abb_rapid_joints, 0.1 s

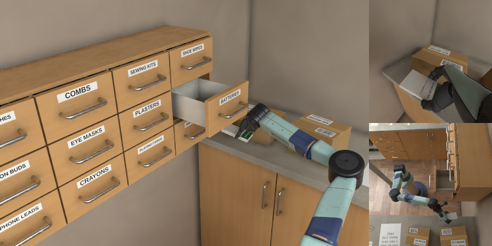R joints -53 -68 -91 68 -98 55 79, 40 -770 1011, 39 -32 -87, -50 -86 9, 57, tips 15 11 124, 23 84 125, 6 82 125, -10 42 56, -22 41 51. Camera 327 602 1785, -3 -89 -46, -100 5 -4
MoveAbsJ [-52.8,-67.8,-91.0,67.8,-98.2,55.2,78.6], vmax, fine, tool0;
g_MoveTo 56.9;
Set_thumb [14.7,11.1,124.3];
Set_index [23.4,83.8,125.4];
Set_middle [6.2,82.3,125.0];
Set_ring [-9.9,42.1,56.2];
Set_little [-21.7,41.5,51.4];

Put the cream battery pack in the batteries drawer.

MoveAbsJ [-49.9,-67.6,-82.7,65.5,-89.5,56.2,61.8], vmax, fine, tool0;
g_MoveTo 42.0;
Set_thumb [15.9,31.0,121.5];
Set_index [22.6,74.0,124.7];
Set_middle [6.1,72.3,123.2];
Set_ring [-10.4,41.6,56.7];
Set_little [-21.0,40.6,52.0];
